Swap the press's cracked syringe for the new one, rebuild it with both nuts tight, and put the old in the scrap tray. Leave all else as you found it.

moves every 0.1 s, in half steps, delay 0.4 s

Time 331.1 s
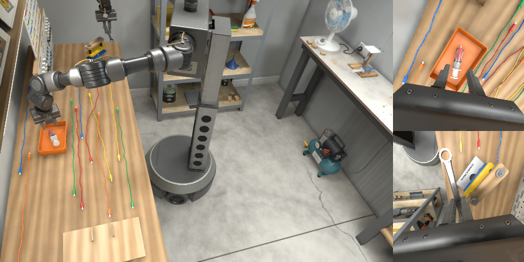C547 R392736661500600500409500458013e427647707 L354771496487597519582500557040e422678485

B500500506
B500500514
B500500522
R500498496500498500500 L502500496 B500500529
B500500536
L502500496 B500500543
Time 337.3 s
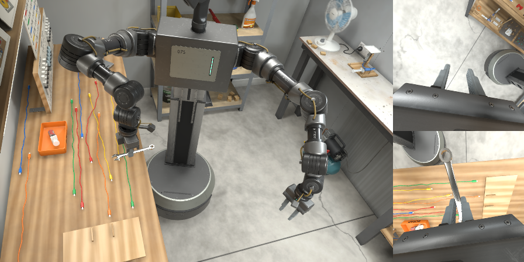C547 R460736436500600500543500410013e413647470 L625771400482597487442500582040e636678468

B511500504
B512500504
B511500505
B511500505
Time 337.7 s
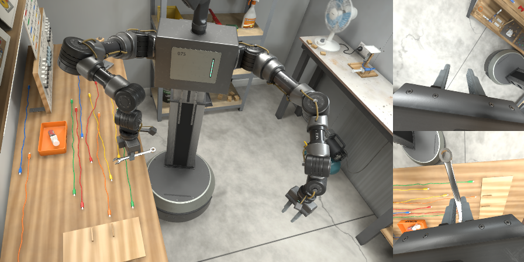C547 R462736431500600500545500410013e414647464 L628771397482597487441500581040e637678465

B510500504
B510500504
B509500504
B509500503
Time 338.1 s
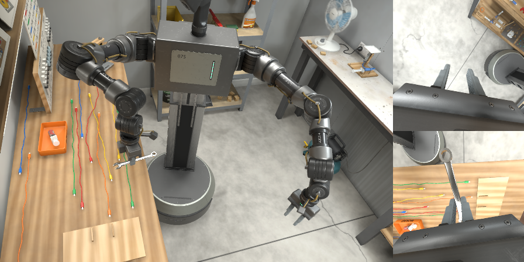C547 R463736426500600500546500411013e416647458 L629771394482597487440500580040e638678462

B508500503
B507500503
B506500503
B506500502
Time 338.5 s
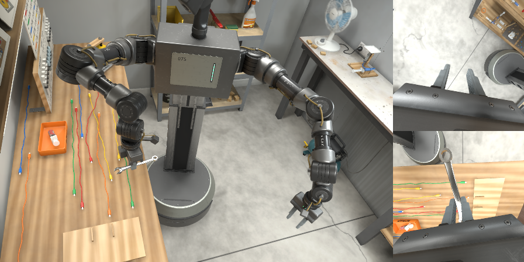C547 R465736421500600500547500412013e417647453 L631771391482597486439500579040e639678459

B505500501
B504500501
hold
B502500501
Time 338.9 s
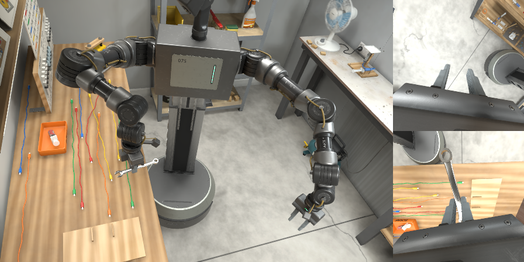C547 R466736418500600500547500412013e418647450 L633771389482597486438500579040e640678457

hold
hold
hold
hold
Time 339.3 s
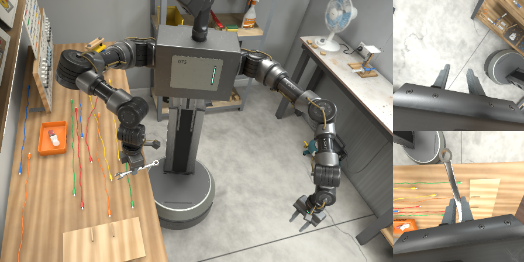C547 R466736416500600500548500412013e418647448 L633771388482597486438500579040e640678456

hold
hold
hold
hold
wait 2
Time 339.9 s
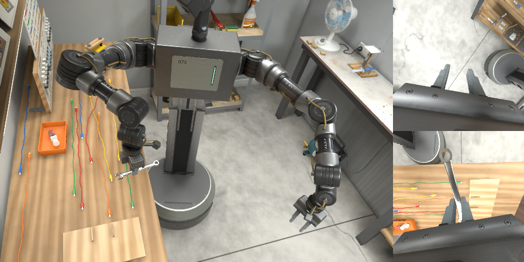C547 R466736416500600500548500412013e418647448 L633771388482597486438500579040e640678456

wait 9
R498506496500488500500
R493514491500474500500
R483530480500450500500
R478544470500428500500
R473554463500412500500
R471558461500402500500e511520489
R469558459498398500500e509524489
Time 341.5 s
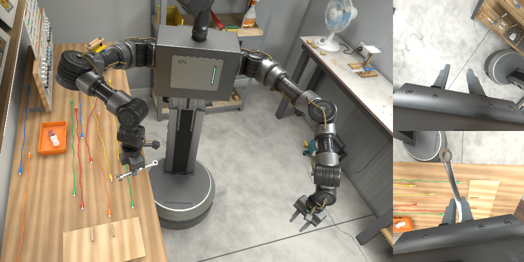C547 R465738415500600500558500419013e418649447 L633771388482597486438500579040e640678456

R471558459498398500500e507536487
R471560461498398500500e504550485
R471560459500398500500e506552485
R469560459500398500500e507552487
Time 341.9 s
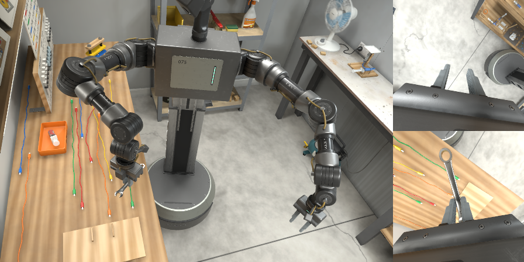C547 R460749407500600501595500470013e420654445 L633771388482597486438500579040e640678456

R471560459500396500500e510556487
R471560461498398500500e511558489
R471558461498398500500e517558490
R471560461500398500500e527558487
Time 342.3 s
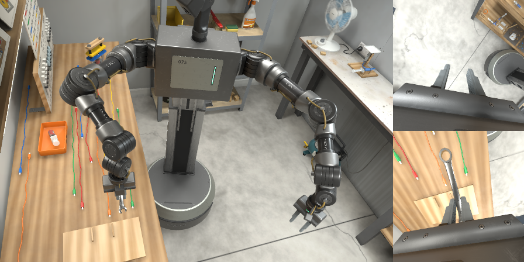C547 R454761398500600501591500541013e422665442 L633771388482597486438500579040e640678456

R471558461500398500500e533556486
R473558461498402500500
R476562467498414500500
R485554478498444500500
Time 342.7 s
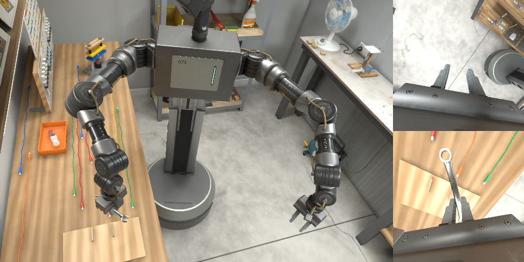C547 R448774390500600500541500591013e426677439 L633771388482597486438500579040e640679456

R493550491500474500500
R498536498
R500522500500500502515
R500510500
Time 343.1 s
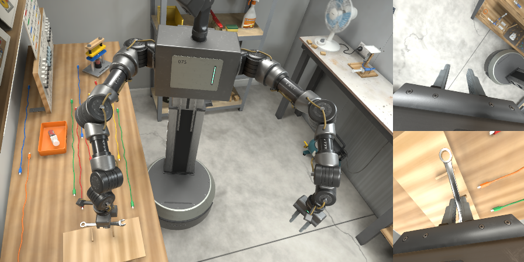C547 R443786382500600500477500597013e434687437 L633771388482597486438500579040e640678456

R500502500498500500500
R500500500
hold
hold
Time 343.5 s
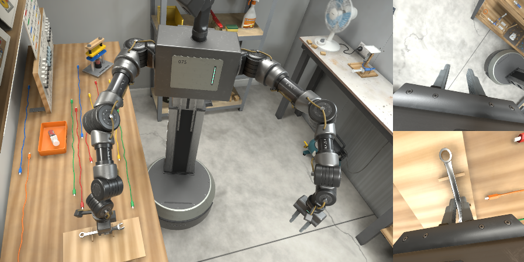C547 R442793382500600501472499596024e437692437 L633771388482597486438500579040e640678456

R500486500
R502472502
R509460507
R521460520
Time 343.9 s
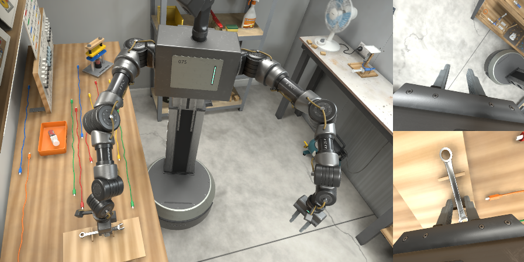C547 R442794382500600500472500596028e436692437 L633771388482597486438500579040e640678456

R541466537
R563476555
R579482569
R586482574
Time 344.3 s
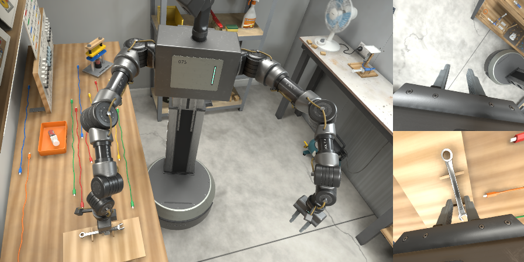C547 R444788383500600499472501596028e433685437 L633771388482597486438500579040e640678456

R587482574
R588482576
R583484571
R572486562
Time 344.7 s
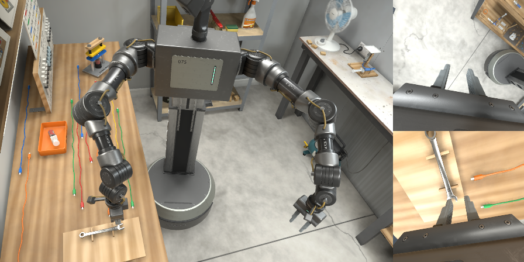C547 R457783395500600499472501596028e429678438 L633771388482597486438500579040e640678456

R554490548
R534492530
R516496514
hold
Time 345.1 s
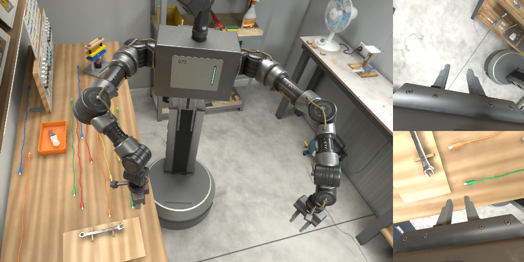C547 R474779409500600499472501596028e432675437 L633771388482597486438500579040e640678456

hold
hold
hold
B493500494
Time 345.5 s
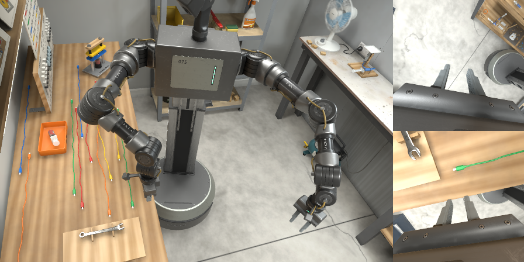C547 R480778415500600500472500596028e434675437 L633771388482597486438500579040e640678456

B482500484
B468501471
R495496511 L495490509 B456502460
R493496511 L493490509 B446502451
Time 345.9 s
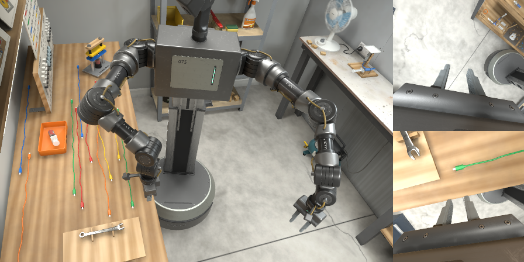C547 R480778416500600500473500596028e433675438 L633771388482597486438500579040e640678457

L495492507 B438503446
B435503442
B433504440
R502498500 L502500500 B436503444
